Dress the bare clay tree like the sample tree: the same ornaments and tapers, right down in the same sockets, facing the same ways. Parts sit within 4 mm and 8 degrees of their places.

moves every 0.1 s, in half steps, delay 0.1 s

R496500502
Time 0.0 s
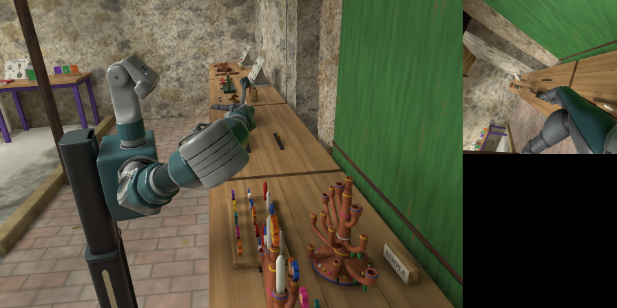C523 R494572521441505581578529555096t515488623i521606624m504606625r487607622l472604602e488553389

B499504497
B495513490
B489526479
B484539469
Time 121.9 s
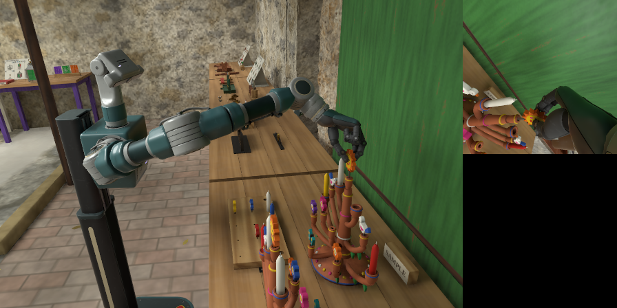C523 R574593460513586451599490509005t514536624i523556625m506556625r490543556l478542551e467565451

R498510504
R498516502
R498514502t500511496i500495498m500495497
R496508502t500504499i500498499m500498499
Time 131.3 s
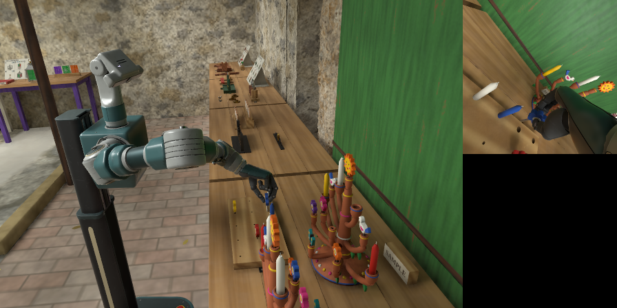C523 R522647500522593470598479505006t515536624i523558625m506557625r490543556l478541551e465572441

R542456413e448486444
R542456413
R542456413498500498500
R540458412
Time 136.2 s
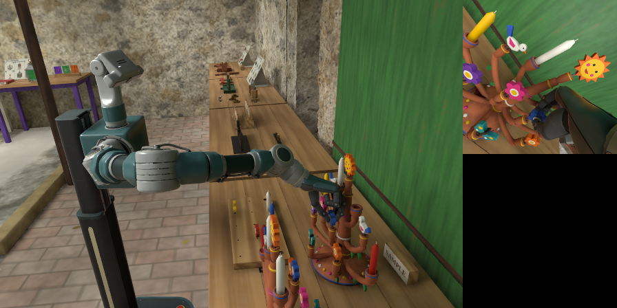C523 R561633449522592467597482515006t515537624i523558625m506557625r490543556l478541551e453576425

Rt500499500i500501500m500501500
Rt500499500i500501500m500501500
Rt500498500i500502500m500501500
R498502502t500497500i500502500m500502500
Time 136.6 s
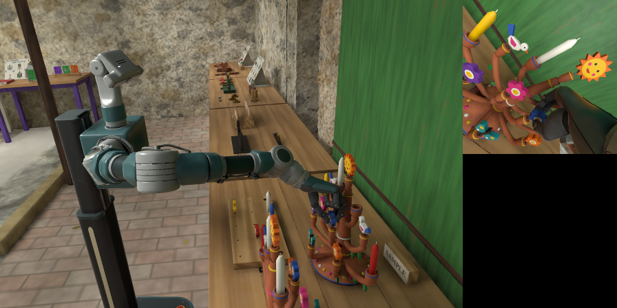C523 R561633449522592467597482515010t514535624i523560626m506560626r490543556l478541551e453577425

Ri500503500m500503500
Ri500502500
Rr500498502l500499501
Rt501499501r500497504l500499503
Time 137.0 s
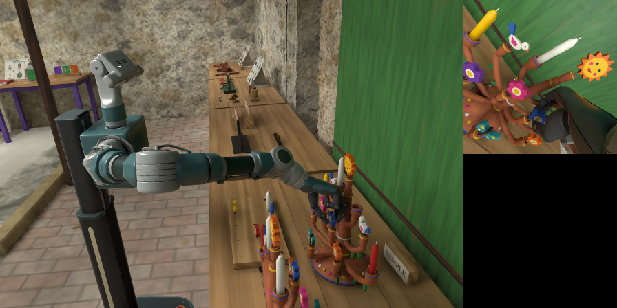C523 R560634449522592467597482515015t514533624i523563626m506563626r490543556l478541551e453577425

Rt501498501r500498506l501498506
hold
hold
R498476504r500500502l500500503
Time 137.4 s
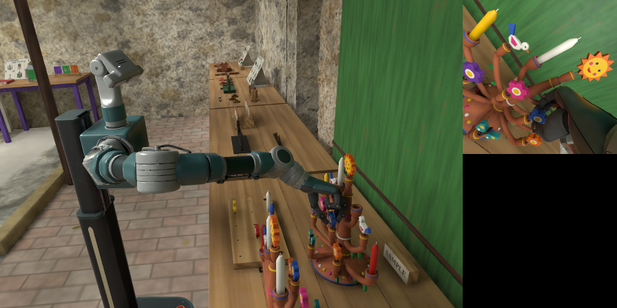C523 R561634449522592467597482515017t515531624i524563626m506563626r490540562l479539556e453577425

R496456504r500500502l500500502
R491448511502502498500r500500502l500500502e494476504
R484460523506506494500t500498500i500502500m500502500r500500502
R473480546513514491500t500493500i500506500m500507500r500500502
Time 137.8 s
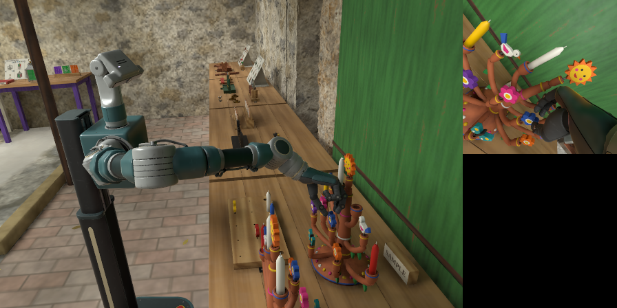C523 R560626450523592468597481514017t515531625i524563626m506563626r490540565l478539559e451574425

R460502565519522487500t500494500
R453514577523524485500
R451514581523524483500
R451514581523526485500
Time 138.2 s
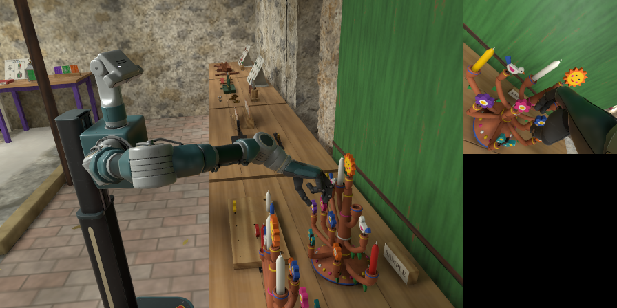C523 R552626463528593477596471496030t515525625i524569626m506570626r490540566l479539559e450573424

R453514581525526488500
R453516581525526488500
R453514581525526488500
R451516581525526490500e534504534
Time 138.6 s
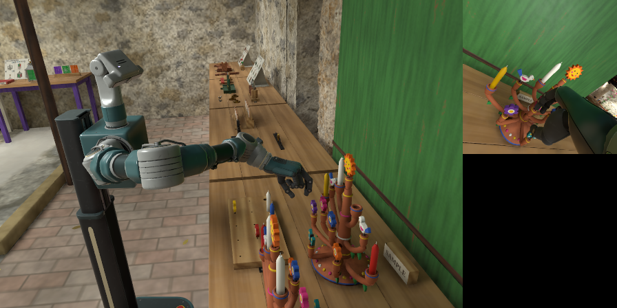C523 R542629480534593487589464473030t515525625i524569626m506570626r490540566l479539559e454575427

R451514581527526492500
R451516581527526492500
R451514581527526492500
R451516581526526494500
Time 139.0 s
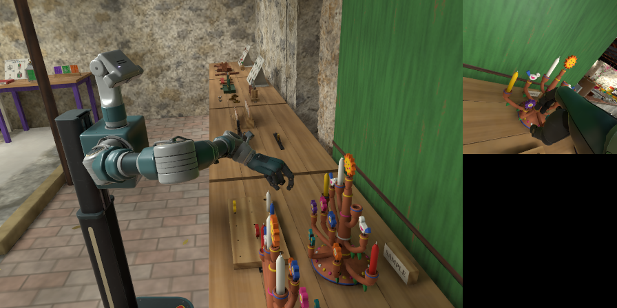C523 R533633497539592498579465450030t515525625i524569626m506570626r490540566l479539559e462577435

R451514581526526496500
R453516581526524496500
R451516581528524496500e537512571
R453518575528524496500e529488574
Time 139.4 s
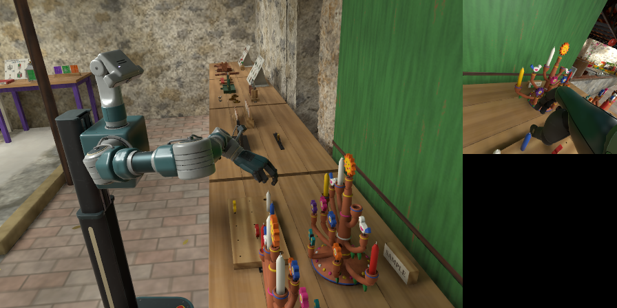C523 R523636514543590508567474431030t515525625i524569626m506570626r490540566l479539559e471581447

R459522567526524496500e523480570
R475542546518518499500e521506553
R490560527510510501500
R503560512
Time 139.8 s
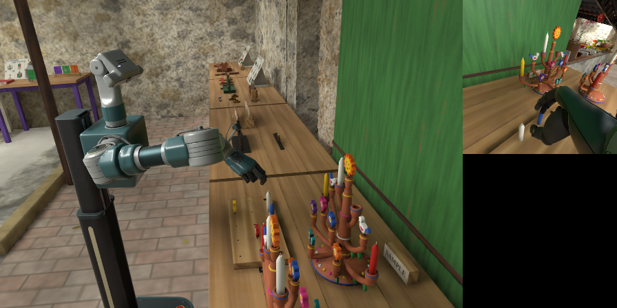C523 R516643526547587516555485418030t515525625i524569626m506570626r490540566l479539559e476580461

R510544507
R506524504
R502512504
hold
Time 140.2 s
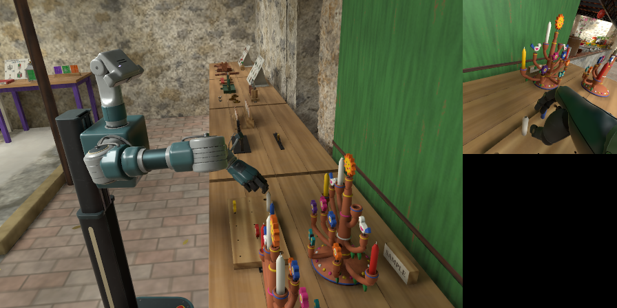C523 R518651527547587516555486418030t515525625i524569626m506570626r490540566l479539559e478586464

hold
hold
R506516506
R515536511502500498500
R521546513
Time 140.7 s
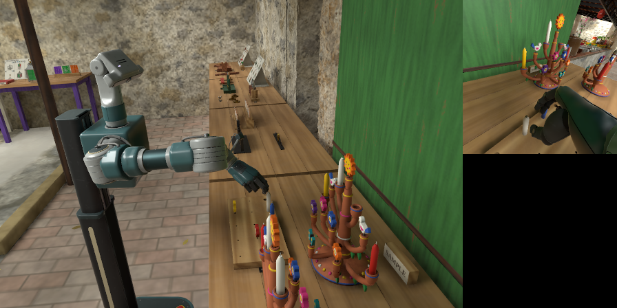C523 R518652527547587516555486418030t515525625i524569626m506570626r490540566l479539559e479587464

R519544511t500502500i500499500m500499500
R517538511i500498500m500498500
R516530507
R508518505
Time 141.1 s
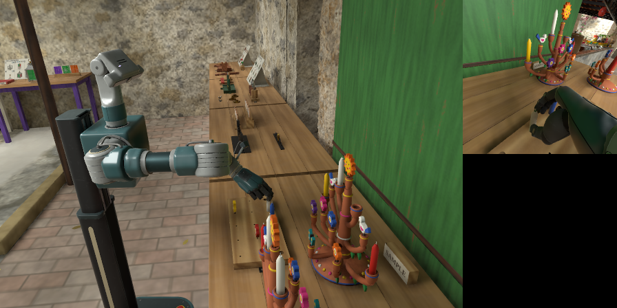C523 R523661529547587517555486417028t515526625i524568626m506569626r490540566l479539559e480592468

hold
hold
Rt500503500i500496500m500496500
Rt500505500i500494500m500494500
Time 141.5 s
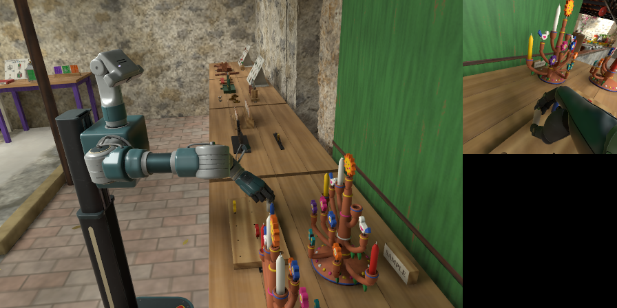C523 R524664530547586517555486417026t515527625i524567626m506568626r490540566l479539559e480594468

Rt500505500i500494500m500494500
Rt500505500i500494500m500494500
Rt500505500i500494500m500494500
Rt500505500i500494500m500494500
